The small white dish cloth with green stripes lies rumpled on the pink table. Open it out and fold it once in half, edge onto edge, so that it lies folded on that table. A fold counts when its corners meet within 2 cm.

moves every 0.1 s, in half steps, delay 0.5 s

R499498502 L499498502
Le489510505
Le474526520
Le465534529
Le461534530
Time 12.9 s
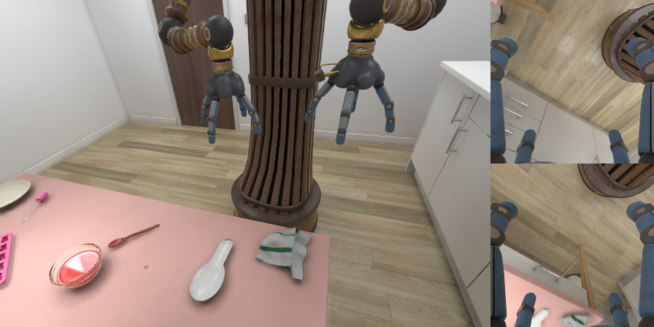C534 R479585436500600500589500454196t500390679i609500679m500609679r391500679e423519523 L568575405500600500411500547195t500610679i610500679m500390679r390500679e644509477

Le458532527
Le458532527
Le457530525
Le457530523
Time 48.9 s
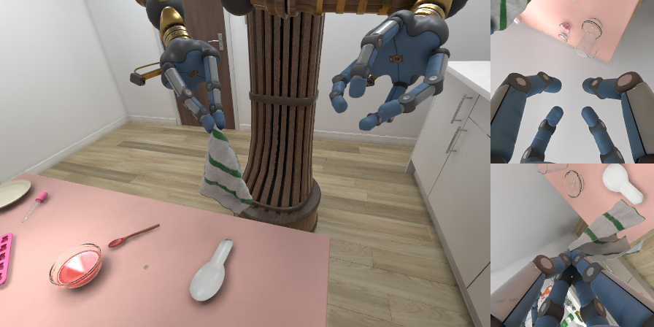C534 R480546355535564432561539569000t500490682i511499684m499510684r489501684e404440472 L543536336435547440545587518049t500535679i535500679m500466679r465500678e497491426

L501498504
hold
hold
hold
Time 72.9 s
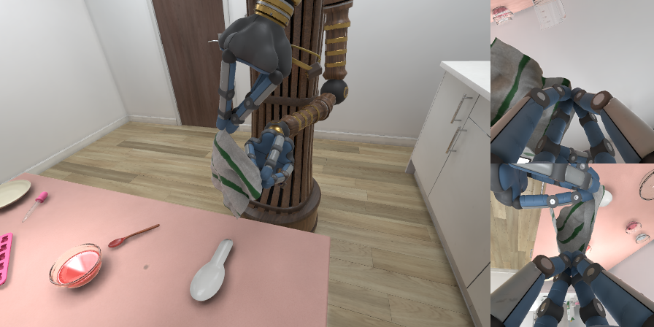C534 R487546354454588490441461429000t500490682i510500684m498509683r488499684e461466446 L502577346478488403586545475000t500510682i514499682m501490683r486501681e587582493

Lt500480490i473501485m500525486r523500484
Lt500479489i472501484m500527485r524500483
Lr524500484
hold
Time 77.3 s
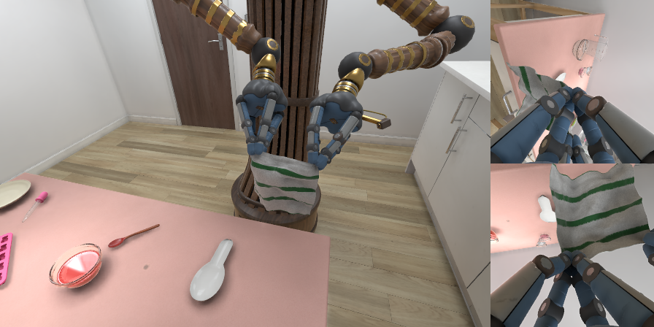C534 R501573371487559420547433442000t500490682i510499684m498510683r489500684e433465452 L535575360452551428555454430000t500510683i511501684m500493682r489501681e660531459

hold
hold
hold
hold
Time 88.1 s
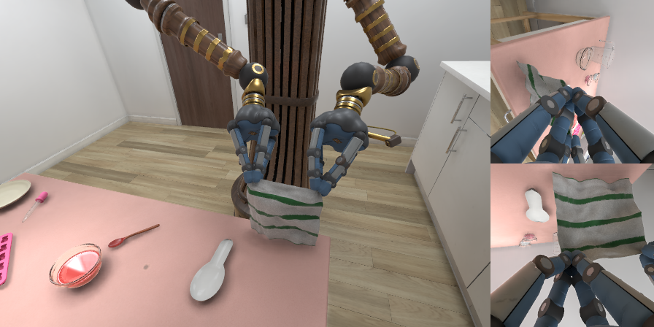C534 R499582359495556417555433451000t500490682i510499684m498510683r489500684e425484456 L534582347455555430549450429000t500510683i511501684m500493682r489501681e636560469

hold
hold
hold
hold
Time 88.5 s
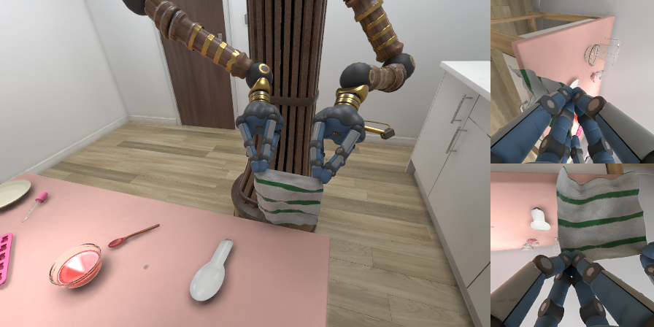C534 R503586372494556417555433451000t500490682i510499684m498510683r489500684e424488457 L538585360455555430549450429000t500510683i511501684m500493682r489501681e641560483

hold
Le490508503
Le473524516
Le457534525
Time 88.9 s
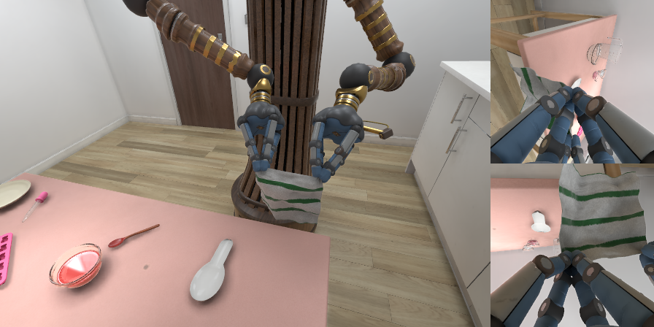C534 R503587373494556417555433451000t500490682i510499684m498510683r489500684e425489457 L539586361454556431549451428000t500510683i511501684m500493682r489501681e642560486

L499498502e452536528
Le449534527
Le449532525
Le446530524
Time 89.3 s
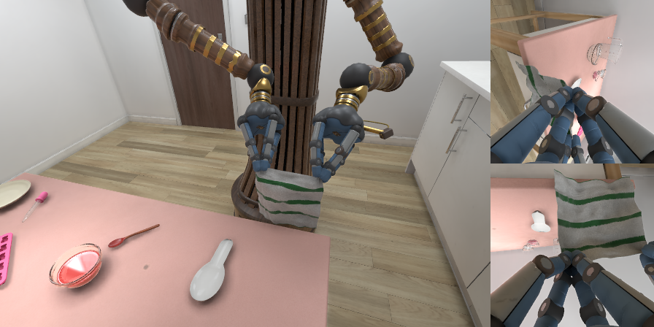C534 R503587373494556417555433451000t500490682i510499684m498510683r489500684e425489457 L539586361454556431549451428000t500510683i511501684m500493682r489501681e641560486

Le444530522
Le443528520
Le443526518
Le443522518
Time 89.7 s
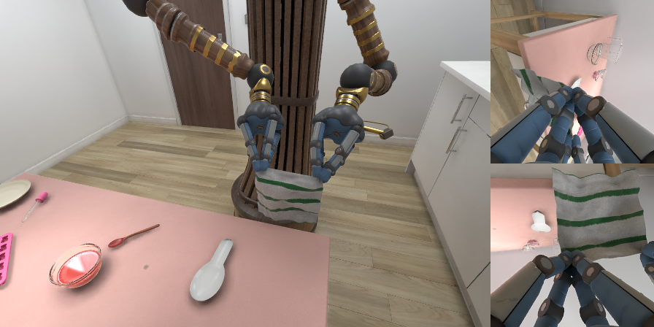C534 R503586373494556417555433451000t500490682i510499684m498510683r489500684e425489457 L539586361454556431549451428000t500510683i511501684m500493682r489501681e632567492

Le444520516
Le446518513
Le449518510
Le450516508
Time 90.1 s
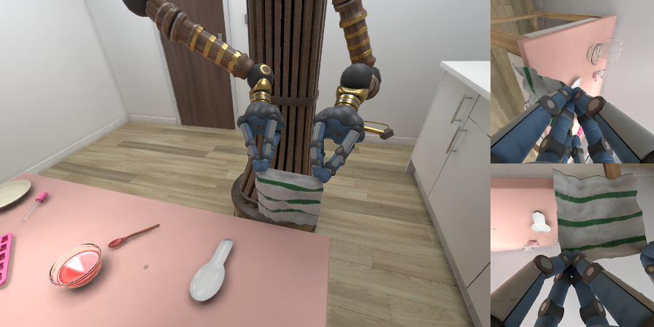C534 R503587373494556417555433451000t500490682i510499684m498510683r489500684e425489457 L539586361454556431549451428000t500510683i511501684m500493682r489501681e621573498

Le452512507
Le454510507
Le457510504
Le461508503
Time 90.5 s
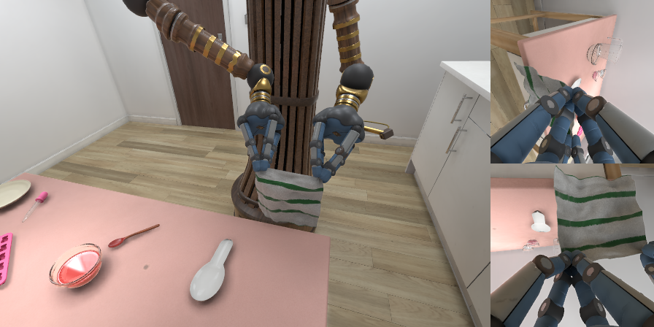C534 R503587373494556417555433451000t500490682i510499684m498510683r489500684e425489457 L539586361454555431549451428000t500510683i511501684m500493682r489501681e610577502

hold
hold
hold
hold
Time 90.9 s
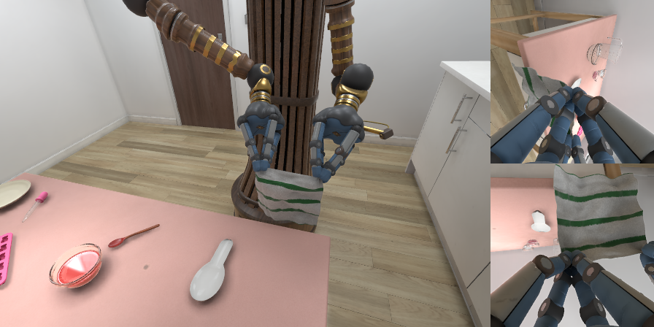C534 R503586373494556417555433451000t500490682i510499684m498510683r489500684e425489457 L539586361454556431549451428000t500510683i511501684m500493682r489501681e601580505

hold
hold
R499518504 L499516504
R501538502 L499538502
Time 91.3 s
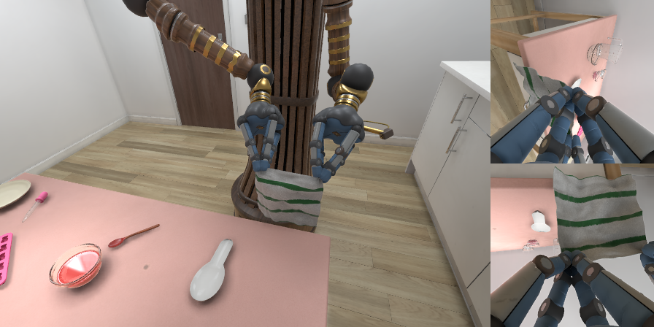C534 R503587373494556417555433451000t500490682i510499684m498510683r489500684e425489457 L539586361454556431549451428000t500510683i511501684m500493682r489501681e597580506

R501556502e515540502 L501556502
R498564501e518544503 L500564500
R497568497e518546505 L496566495
R494564487e520544505 L492564488
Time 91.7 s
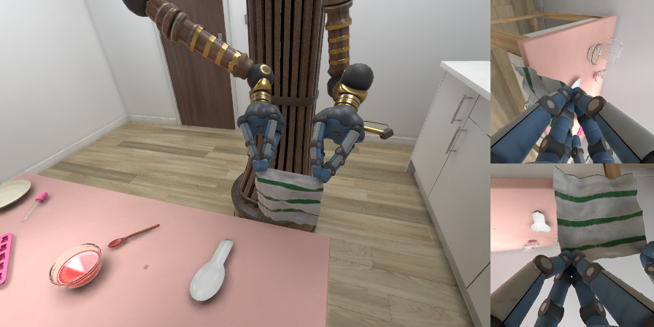C534 R503587373494556417555433451000t500490682i510499684m498510683r489500684e425489457 L539586361454556431549451428000t500510683i511501684m500493682r489501681e597580506

R488558474e520538505 L488558474
R485548461e512546511 L485548461
R481536449e505550517 L481536449
R478528444e511536509 L480526443
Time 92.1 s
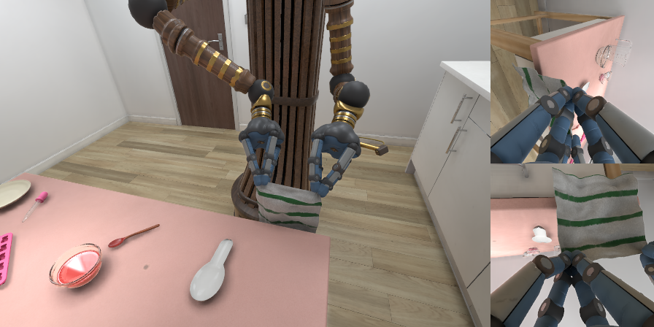C534 R503600373494556417555433451000t500490682i510499684m498510683r489500684e428497458 L539600361454556431549451428000t500510683i511501684m500493682r489501681e600580508

R477518440e520514498 L477518440499500498500
R479512441 L479512441
R481506449 L482506451
R485502463 L487504462
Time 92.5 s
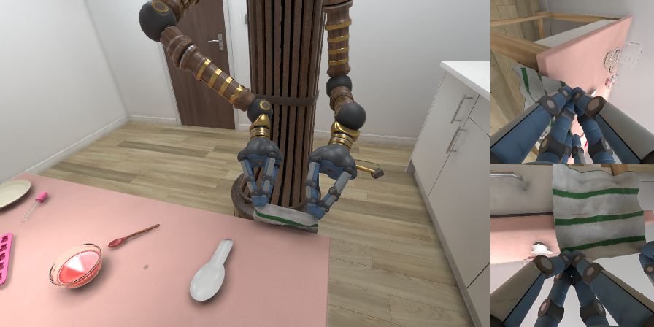C534 R501612365494556417555433451000t500490682i510499684m498510683r489500684e432506459 L536612353454556431549451428000t500510683i511501684m500493682r489501681e596581504

R493498481 L493500481
R497496497
hold
hold
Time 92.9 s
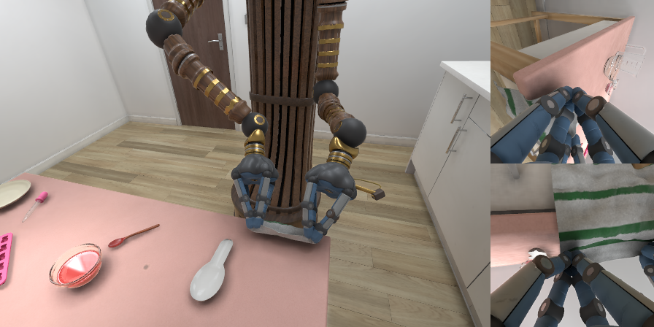C534 R496617352494556417555433451000t500490682i510499684m498510683r489500684e435512460 L531616340454556431548451428000t500510683i511501684m500493682r489501681e578582494

hold
L498498501
hold
hold
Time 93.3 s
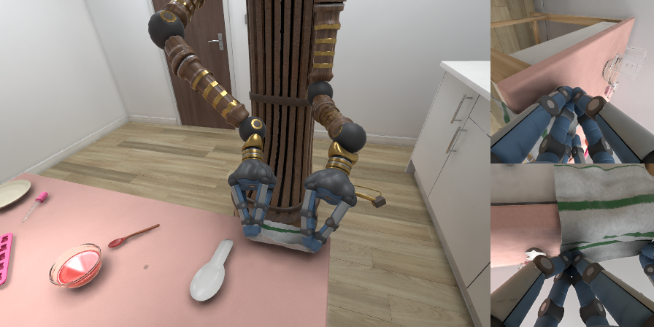C534 R495617348494556417555433451000t500490682i510499684m498510683r489500684e437513460 L530617336454556431548450428000t500510683i511501684m500493682r489501681e571582489

hold
hold
hold
hold
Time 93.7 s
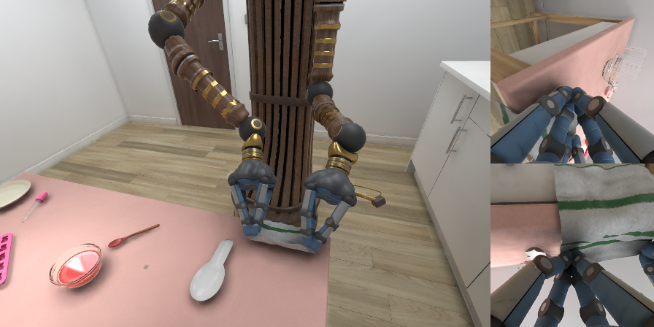C534 R495617348494556417555433451000t500490682i510499684m498510683r489500684e437513460 L530617336454556431548450428000t500510683i511501684m500493682r489501681e571582489

hold
hold
hold
hold
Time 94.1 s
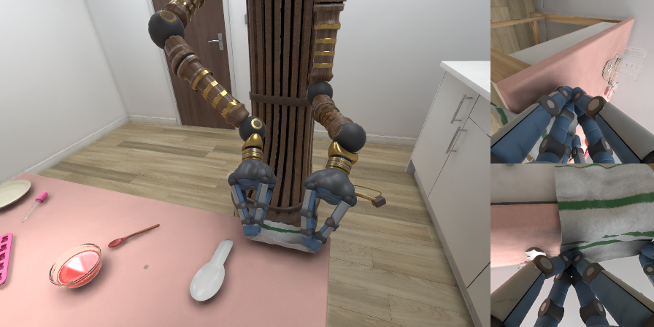C534 R495617348494556417555433451000t500490682i510499684m498510683r489500684e437513460 L530617336454556431549450428000t500510683i511501684m500493682r489501681e571582489

hold
R494498487 L495496489
R490498472e519500495 L490496474
R489496468e523498491 L488496466
